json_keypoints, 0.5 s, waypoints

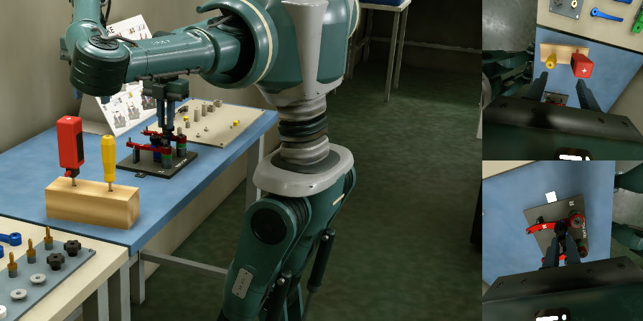R 378 -16 98, 0 0 -100, -99 -16 0, 14. L 312 330 274, 0 0 -100, 99 17 0, 56. Base. Camera -663 1384 734, 46 -80 -39, -86 -52 4
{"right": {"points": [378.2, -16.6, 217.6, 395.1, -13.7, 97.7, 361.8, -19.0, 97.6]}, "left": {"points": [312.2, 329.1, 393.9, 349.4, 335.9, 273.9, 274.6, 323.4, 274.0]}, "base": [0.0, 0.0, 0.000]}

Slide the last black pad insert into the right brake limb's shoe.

{"right": {"points": [378.2, -16.8, 205.1, 388.3, -15.0, 85.2, 368.5, -18.1, 85.1]}, "left": {"points": [312.1, 329.0, 394.1, 349.3, 335.8, 274.1, 274.6, 323.3, 274.2]}, "base": [-0.1, 0.1, 0.000]}
